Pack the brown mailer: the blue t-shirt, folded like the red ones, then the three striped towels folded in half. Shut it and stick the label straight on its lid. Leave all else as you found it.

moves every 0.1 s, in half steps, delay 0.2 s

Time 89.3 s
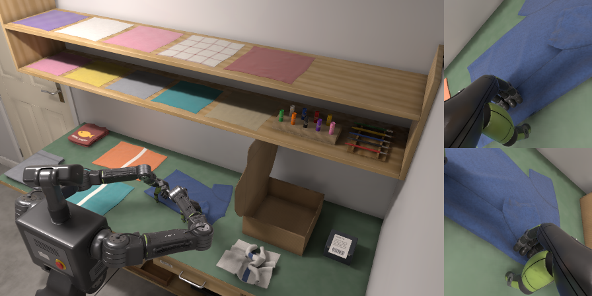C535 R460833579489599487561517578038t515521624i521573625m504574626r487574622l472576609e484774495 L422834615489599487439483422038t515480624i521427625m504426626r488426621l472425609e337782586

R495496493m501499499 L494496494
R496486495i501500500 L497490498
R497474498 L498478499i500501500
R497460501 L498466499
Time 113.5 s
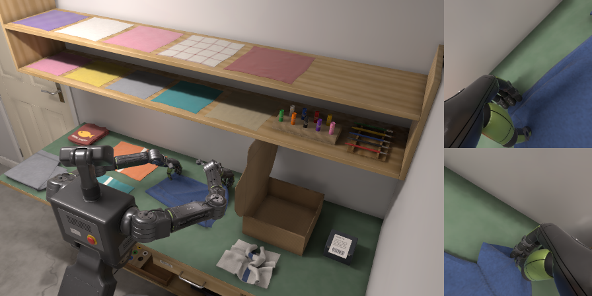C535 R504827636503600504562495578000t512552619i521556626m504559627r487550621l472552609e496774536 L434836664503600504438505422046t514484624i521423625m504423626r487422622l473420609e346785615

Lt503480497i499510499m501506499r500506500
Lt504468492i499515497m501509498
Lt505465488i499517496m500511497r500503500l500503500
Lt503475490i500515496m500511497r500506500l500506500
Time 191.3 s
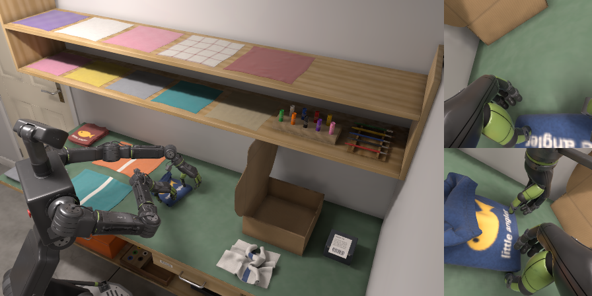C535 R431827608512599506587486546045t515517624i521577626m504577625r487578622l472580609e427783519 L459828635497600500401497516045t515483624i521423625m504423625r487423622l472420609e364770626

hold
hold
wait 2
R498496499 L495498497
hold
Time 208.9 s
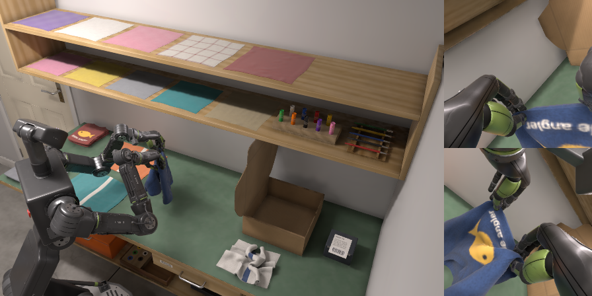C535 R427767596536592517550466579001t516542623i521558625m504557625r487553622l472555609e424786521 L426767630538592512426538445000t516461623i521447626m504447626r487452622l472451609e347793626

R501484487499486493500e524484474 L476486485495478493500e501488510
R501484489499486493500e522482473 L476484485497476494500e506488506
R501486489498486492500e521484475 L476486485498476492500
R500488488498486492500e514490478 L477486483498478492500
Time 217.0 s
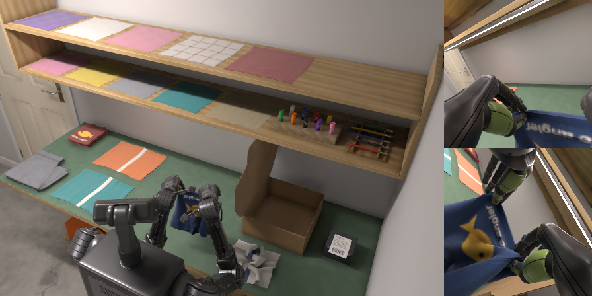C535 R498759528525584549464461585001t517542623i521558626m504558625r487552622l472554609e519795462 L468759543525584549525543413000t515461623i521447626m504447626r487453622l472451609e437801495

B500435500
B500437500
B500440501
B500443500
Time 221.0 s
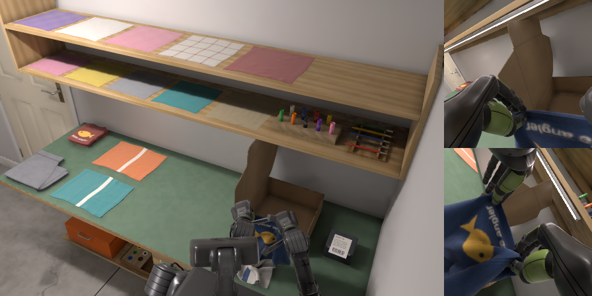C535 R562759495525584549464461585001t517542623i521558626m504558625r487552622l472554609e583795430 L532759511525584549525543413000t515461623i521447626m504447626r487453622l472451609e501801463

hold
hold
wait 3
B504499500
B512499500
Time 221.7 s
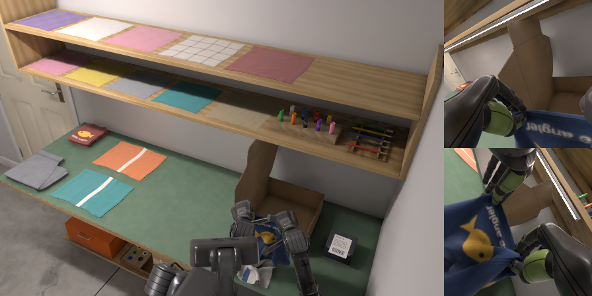C535 R562759495525584549464461585001t517542623i521558626m504558625r487552622l472554609e583795430 L532759511525584549525543413000t515461623i521447626m504447626r487453622l472451609e501801463

B523500500
B533500500
B541500500
B548500500
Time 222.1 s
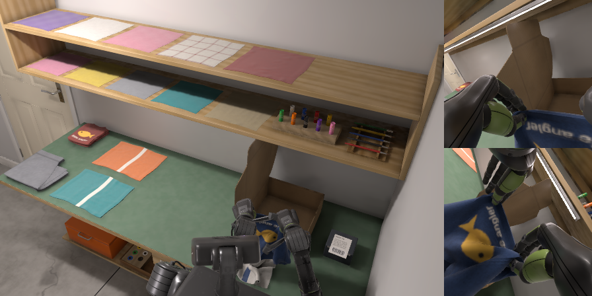C535 R565759500525583549464461585001t517542623i521558626m504558625r487552622l472554609e587795438 L535759515525583549525544413000t515461623i521447626m504447626r487453622l472451609e505801471

B552500500
B554500500
B553499500
B551499500
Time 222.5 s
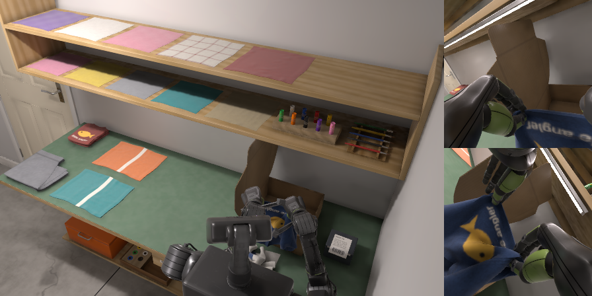C535 R575759520525584549464461585001t517542623i521558626m504558625r487552622l472554609e597795457 L545759536525584549525543413000t515461623i521447626m504447626r487453622l472451609e515801490

B547500500
B541500500
B533500500
B523500500
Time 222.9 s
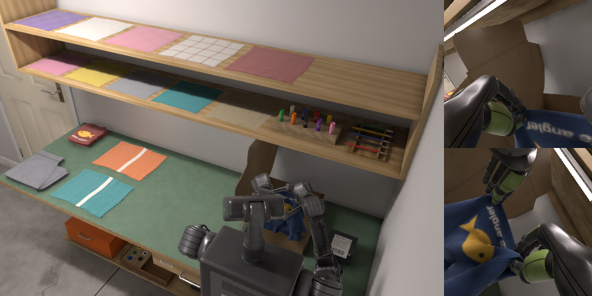C535 R585759539525584549464461585001t517542623i521558626m504558625r487552622l472554609e606795476 L555759555525584549525543413000t515461623i521447626m504447626r487453622l472451609e524801508

B513500500
hold
hold
hold
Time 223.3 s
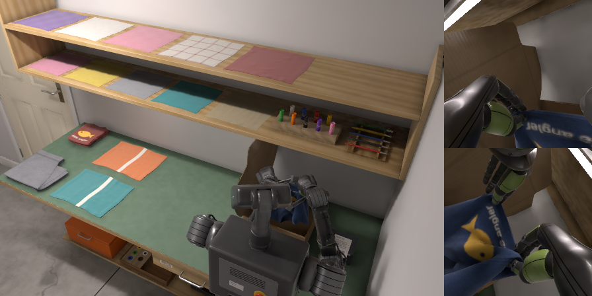C535 R589759547525584549464461585001t517542623i521558626m504558625r487552622l472554609e609795482 L559759562525584549525543413000t515461623i521447626m504447626r487453622l472451609e527801515

hold
hold
hold
hold
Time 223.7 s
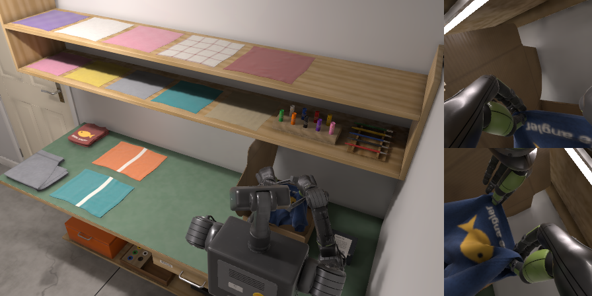C535 R588759546525584549464461585001t517542623i521558626m504558625r487552622l472554609e609795481 L558759562525584549525543413000t515461623i521447626m504447626r487453622l472451609e527801514

hold
hold
hold
hold
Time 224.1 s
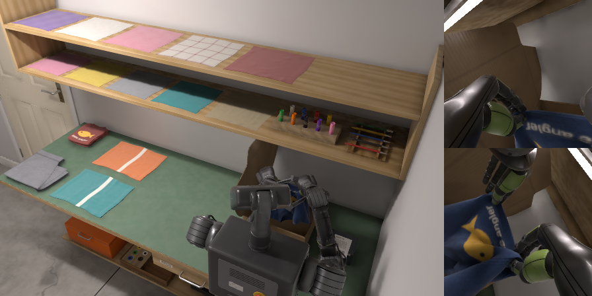C535 R588759547525584549464461585001t517542623i521558626m504558625r487552622l472554609e609795481 L559759562525584549525543413000t515461623i521447626m504447626r487453622l472451609e527801514

R500498500
hold
hold
hold
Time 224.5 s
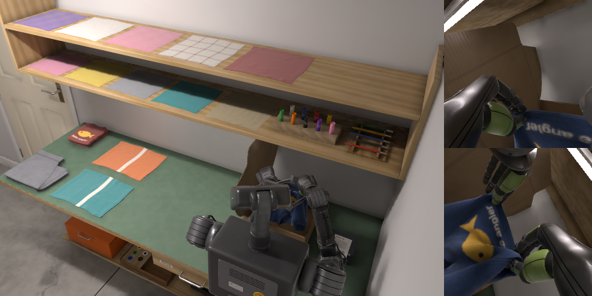C535 R588759547525584549464461585001t517542623i521558626m504558625r487552622l472554609e609795481 L559759562525584549525543413000t515461623i521447626m504447626r487453622l472451609e527801514

hold
hold
hold
hold
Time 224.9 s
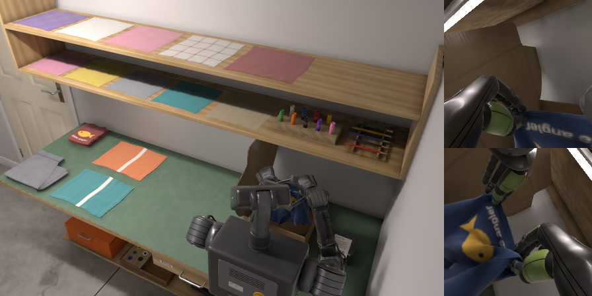C535 R588759547525584549464461585001t517542623i521558626m504558625r487552622l472554609e609795481 L559759562525584549525543413000t515461623i521447626m504447626r487453622l472451609e527801514

hold
hold
hold
hold
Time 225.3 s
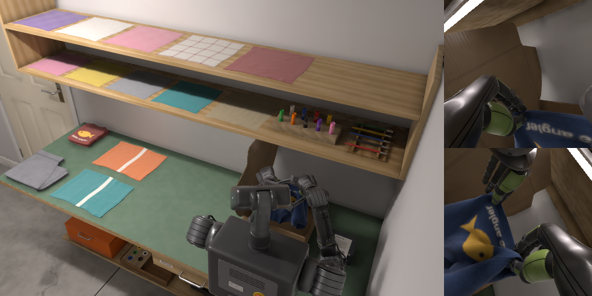C535 R588759547525584549464461585001t517542623i521558626m504558625r487552622l472554609e609795481 L559759562525584549525543413000t515461623i521447626m504447626r487453622l472451609e527801514

hold
hold
hold
hold
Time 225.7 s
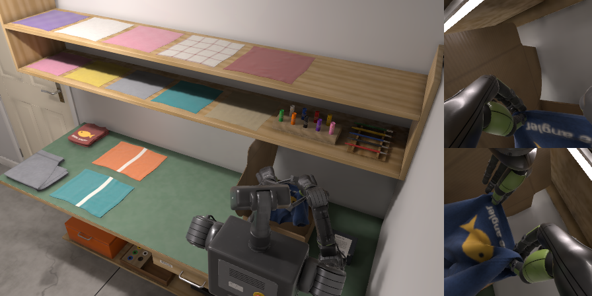C535 R588759547525584549464461585001t517542623i521558626m504558625r487552622l472554609e609795481 L559759562525584549525543413000t515461623i521447626m504447626r487453622l472451609e527801514

hold
hold
hold
hold
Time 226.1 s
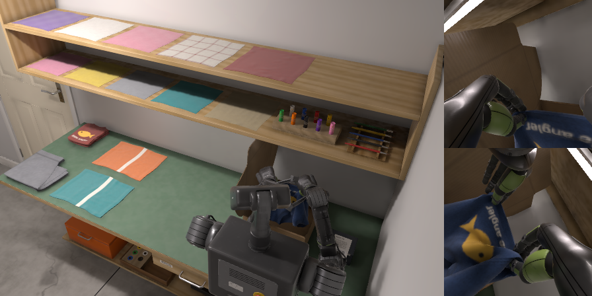C535 R588759547525584549464461585001t517542623i521558626m504558625r487552622l472554609e609795481 L559759562525584549525543413000t515461623i521447626m504447626r487453622l472451609e527801514

hold
hold
hold
hold
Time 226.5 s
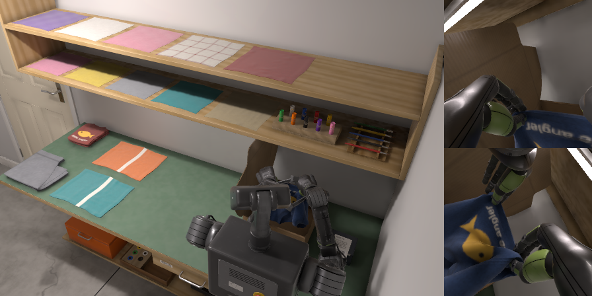C535 R588759547525584549464461585001t517542623i521558626m504558625r487552622l472554609e609795481 L559759562525584549525543413000t515461623i521447626m504447626r487453622l472451609e527801514

hold
hold
hold
hold
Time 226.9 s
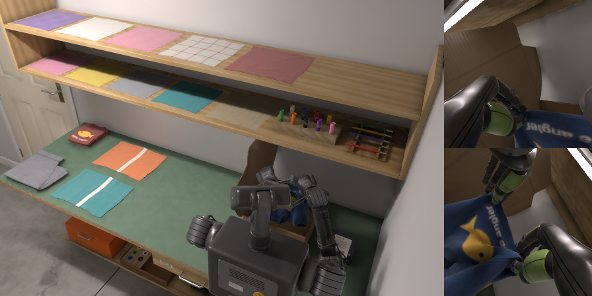C535 R588759547525584549464461585001t517542623i521558626m504558625r487552622l472554609e609795481 L559759562525584549525543413000t515461623i521447626m504447626r487453622l472451609e527801514

hold
hold
hold
hold
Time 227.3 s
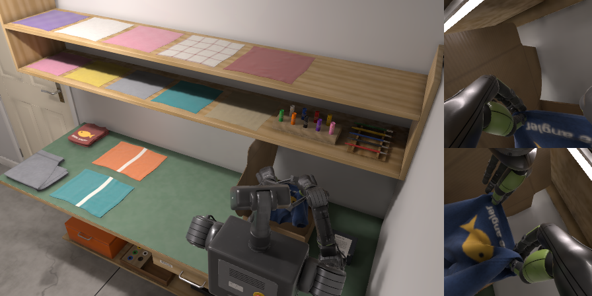C535 R588759547525584549464461585001t517542623i521558626m504558625r487552622l472554609e609795481 L559759562525584549525543413000t515461623i521447626m504447626r487453622l472451609e527801514

hold
hold
R498504499e507502495 L500504500
R500512500e517504489 L500512500e485506506
R503524502497500501500e528506479 L501524503497500501500e472512510
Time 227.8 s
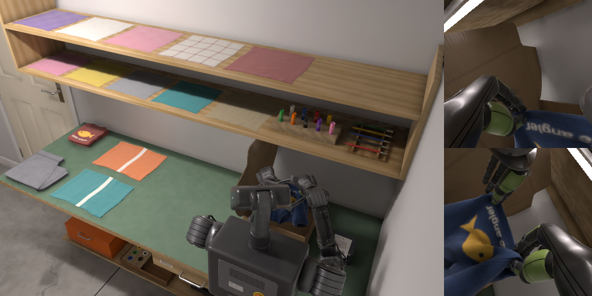C535 R588759547525584549464461585001t517542623i521558626m504558625r487552622l472554609e610795481 L559759562525584549525543413000t515461623i521447626m504447626r487453622l472451609e527801514

R504536505e534510471 L502536505e463516509
R503546506496500503500e537512466 L505546507497500501500e455518511
R503552506496500503500e537512463 L505552507496500503500e447518517
R503552506496500503500e542506462 L502554508495500502500e449516513
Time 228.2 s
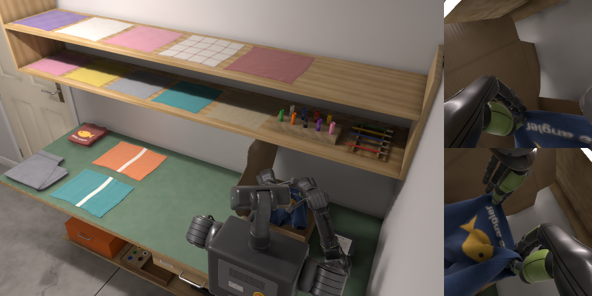C535 R589766548525584547464463585001t517542623i521558626m504558625r487552622l472554609e617797476 L559766563524585547524542413000t515461623i521447626m504447626r487453622l472451609e519805516

R502556508494500503500e544502463 L501556510495498502500e461518497
R502556508494500503500e527506467 L501554510492498502500e475520484
R502554508494500503500 L503552511492498502500e479518484
R505550512493502505500 L506548515494498503500e477512496
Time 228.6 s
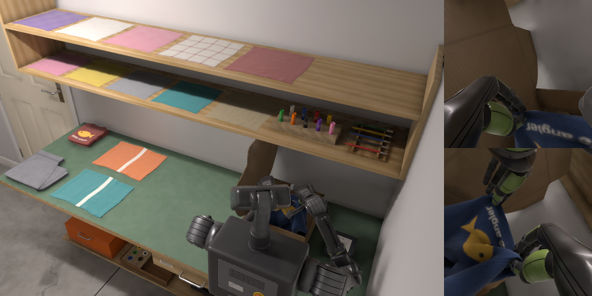C535 R590778550523587544465465587001t517542623i521558626m504558625r487552622l472554609e624799468 L560779566522587544525539411000t515461623i521447626m504447626r487453622l472451609e511809516

R507546516493502505500 L510546519494500503500e481506501
R511544522493504505500 L512542527494500503500
R514542528494504506500 L515540531492500502500
R517540532494504506500 L517538535491500504500
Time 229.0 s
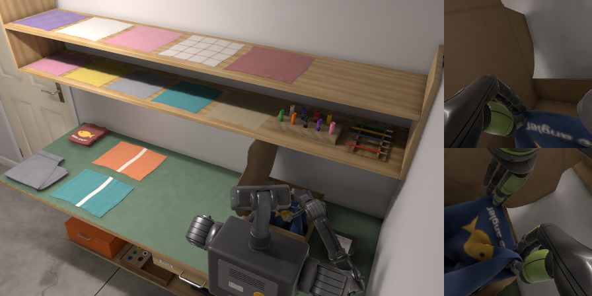C535 R591789553520590539467469589001t517542623i521558626m504558625r487552622l472554609e623802465 L562790569520590539524534409000t515461623i521447626m504447626r487453622l472451609e507811515

R519538536494502503500 L520538538493502505500
R520536538494502503500 L521536541494500503500
R521536541493504505500 L522536542494500503500
R522536539494504506500 L522534542494500503500
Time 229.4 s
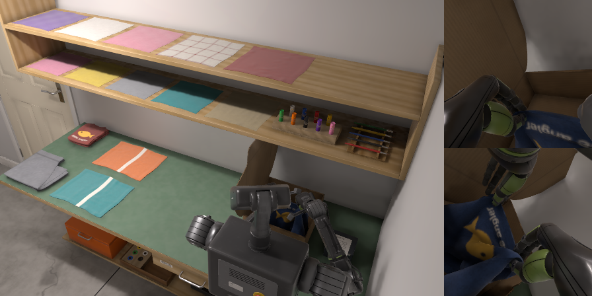C535 R595798561518592534470473591001t517542623i521558626m504558625r487552622l472554609e622802466 L566799578517593534523529407000t515461623i521447626m504447626r487453622l472451609e508810516

R522534539494504506500e504486514 L521534541494500503500
R520534538494504506500e514478517 L522534539494502503500e507480524
R519536536495504504500e508480518 L523534538494502503500e498474536
R519536536495506504500e505480519 L521534537494502503500e500472537
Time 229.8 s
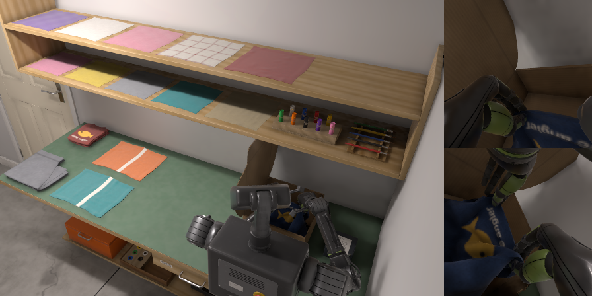C535 R599807570514595528474476594001t517542623i521558626m504558625r487552622l472554609e623799469 L570807587514595528523525406000t515461623i521447626m504447626r487453622l472451609e511807519

R518534537495506504500e505476524 L520534538494502503500e503470536
R518534537494506503500e497478526 L520534538494502503500e511470529
R519534536494506503500 L522534539494500503500e521472521
R519532536494506506500 L523532538494502503500
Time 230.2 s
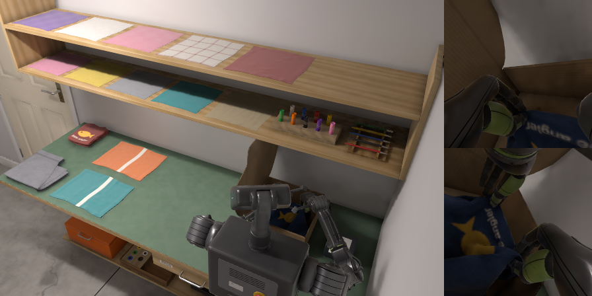C535 R603815578512597523478480596001t517542623i521558626m504558625r487552622l472554609e623795474 L574816596512597523521520404000t515461624i521447626m504447626r487453622l472451609e511801526

R518532537494506506500 L523530538494502503500
R517528535495506504500 L522526535496502503500
R514524528498504503500 L517524530496502503500
R512518523499502502500 L515512527
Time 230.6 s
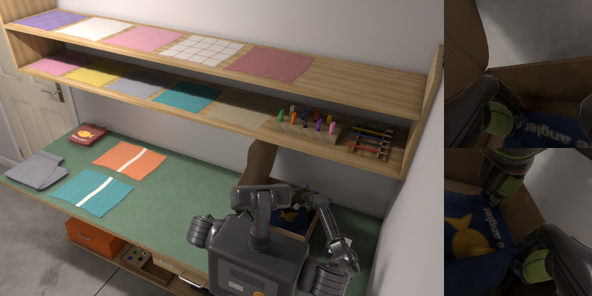C535 R607823586509598517483485597001t517542623i521558626m504558625r487552622l472554609e619791480 L579824604509598517520515403000t515461624i521447626m504447626r487453622l472451609e517795528

R511514517497502501500 L513508521499500502500e512476511
R506504510
hold
L497494496501500498500
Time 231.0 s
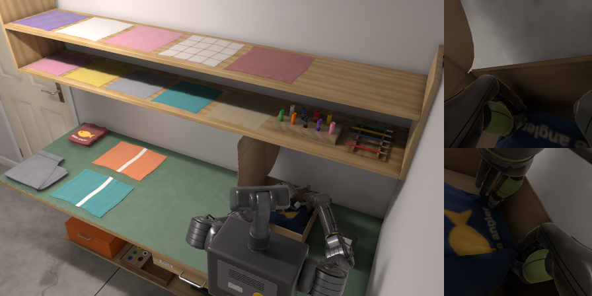C535 R610827590508599515485486598001t517542623i521558626m504558625r487552622l472554609e616788484 L581828609507599516520514403000t515461624i521447626m504447626r487453622l472451609e520791530

L497494496
hold
hold
R500500500
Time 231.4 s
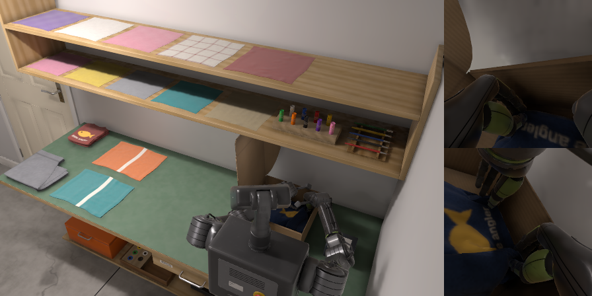C535 R609827590508598516485486598001t517542623i521558626m504558625r487552622l472554609e617789483 L581827609508598516520514403000t515461624i521447626m504447626r487453622l472451609e520791530

R497500501
R498498499
hold
hold
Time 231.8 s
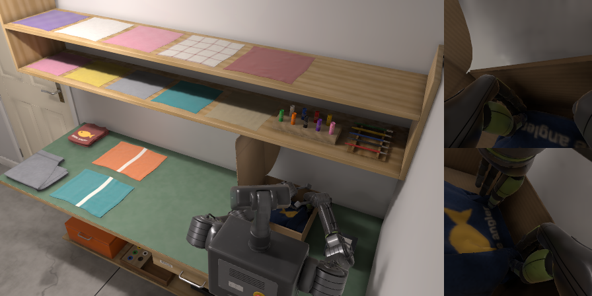C535 R609827591508598515485486598001t517542623i521558626m504558625r487552622l472554609e616788484 L581827609508598516520514403000t515461624i521447626m504447626r487453622l472451609e520791530

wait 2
R499500497t500510496i499492497m500496499r500501500l500501500 L499498497t501487496i499509497m500505498r500499500l500499500
Rt499499499i500500499m500503500r500509500l499508501 Lt500498498i500499499m500496499r500492500l497492501
R497502496t498485501i500510500m500511500r500514500l499515501 L499500497t500510501i500486501m500488500r499483501l498483501
R498502495t498480502i500514500m500513500r500516500l500514500 L499500497t500516501i500483500m500483500r500482500l500481500
R498502495t499481502i500514500m500512500r501510500l501510500 L499502497t500517501i500484500m500486500r501488499
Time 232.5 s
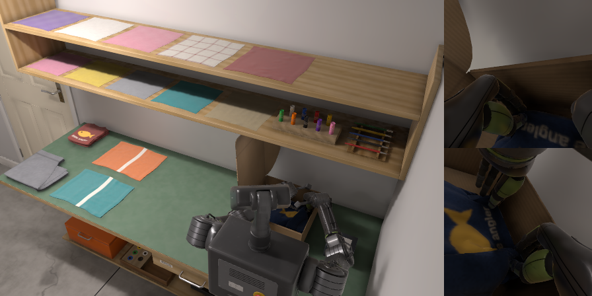C535 R609828590508598515485486598003t517541623i521558625m504559625r487556622l472558610e616789483 L581828609508598516520514403001t515461623i521446626m504445625r487449622l471447610e520791530

R497500496502500501500t500490501i500507500r500508500l501508499 Lt500509500i500493499r501491499l501493499
R497500496 L499502497m500498500l501495499
R497500496
L497500496l501498500
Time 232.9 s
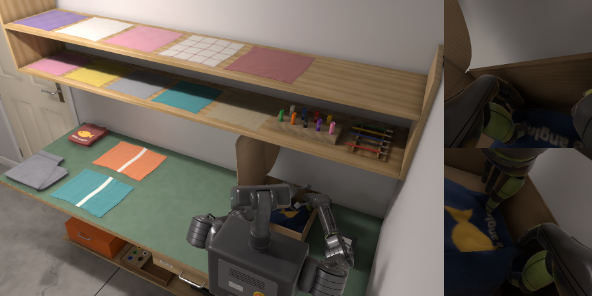C535 R609829590508598516485485598036t515521625i521573625m504573625r488571622l472572610e616790483 L581828609508598516520514403033t515477624i521430625m504429625r488432621l472430609e520792530

Rm500499500
hold
L499496497
R499490497 L499488497
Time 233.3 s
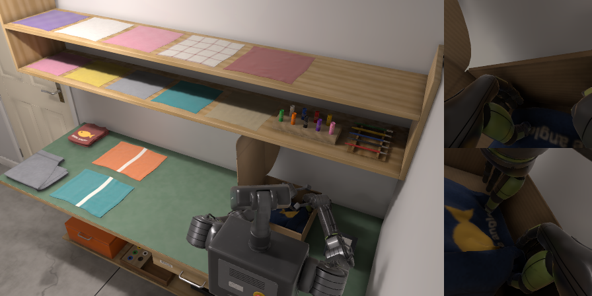C535 R609829590508598516485485598037t515521625i521573625m504572625r487573622l472574609e616790482 L581829608508598516520514403032t515477624i521430625m504430625r487429622l472427609e520792530

R498478499 L499478497
R497462498503500499500 L499462497503500499500
R494448499504500497500 L500446496504500497500
R495438497504500497500 L499434493504500497500
